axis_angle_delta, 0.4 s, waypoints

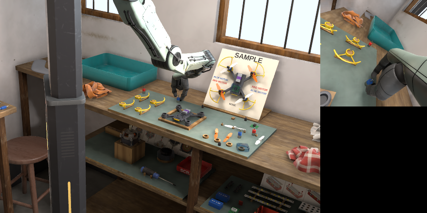R 474 493 50, -3 6 -100, -43 90 6, 13, tips 20 33 148, 20 79 150, 8 52 89, -14 48 79. Base. Camera -202 -1378 838, 27 88 -40, 96 -27 6

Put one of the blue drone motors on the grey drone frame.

position: -0.1 0.0 -0.8; rotation: -0.60 0.79 -0.13 0.2; gripper: 1.3; thumb: 0.0 0.1 0.0; index: 0.0 0.0 0.0; middle: 0.0 0.0 0.0; ring: 0.0 0.0 0.1
base: 0.0 0.0 0.0
